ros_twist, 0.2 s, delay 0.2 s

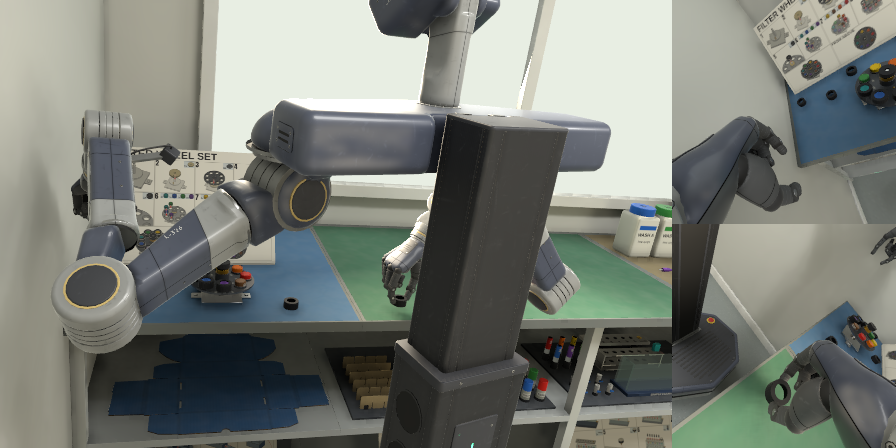R 323 -214 37, 0 0 -100, -14 99 0, 16, tips 15 24 124, 15 67 125, 7 44 72, -10 40 64, -21 39 57. L 373 419 216, 0 1 -100, -100 0 0, 26, tips 15 -18 125, 15 -75 125, 7 -43 74, -10 -40 66, -22 -39 60. Base. Camera -666 556 613, 82 -48 -32, -47 -88 11

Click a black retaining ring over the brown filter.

right_twist: {linear: {x: 0.085, y: 0.216, z: 0.045}, angular: {x: -0.01, y: 0.01, z: -1.11}}
right_gripper: {position: 0.001}
right_thumb: {thumb_x: 0.000, thumb_y: 0.000, thumb_z: 0.000}
right_index: {index_x: 0.000, index_y: 0.000, index_z: 0.000}
right_middle: {middle_x: 0.000, middle_y: 0.000, middle_z: -0.009}
right_ring: {ring_x: 0.000, ring_y: 0.000, ring_z: -0.008}
right_little: {little_x: -0.003, little_y: -0.004, little_z: -0.007}
left_twist: {linear: {x: 0.000, y: 0.000, z: 0.000}, angular: {x: 0.00, y: 0.00, z: 0.00}}
left_gripper: {position: 0.026}
left_thumb: {thumb_x: 0.000, thumb_y: 0.000, thumb_z: 0.000}
left_index: {index_x: 0.000, index_y: 0.000, index_z: 0.000}
left_middle: {middle_x: 0.000, middle_y: 0.000, middle_z: 0.000}
left_ring: {ring_x: 0.000, ring_y: 0.000, ring_z: 0.000}
left_little: {little_x: 0.000, little_y: 0.000, little_z: 0.000}
cmd_vel: {linear: {x: 0.000, y: 0.000}, angular: {z: 0.00}}
